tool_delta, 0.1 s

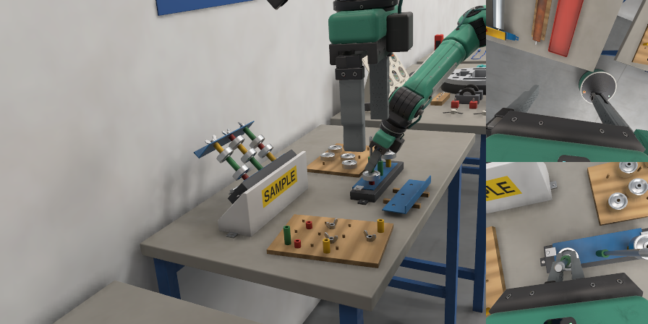R 312 527 1407, -40 88 25, 53 0 85, 14. L 121 158 556, 0 100 0, 43 0 90, 110. Base. Camera 611, -3 32 95, 99 10 0

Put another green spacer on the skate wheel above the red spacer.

R500500500500500500540 L500500500500500500500 B500500500
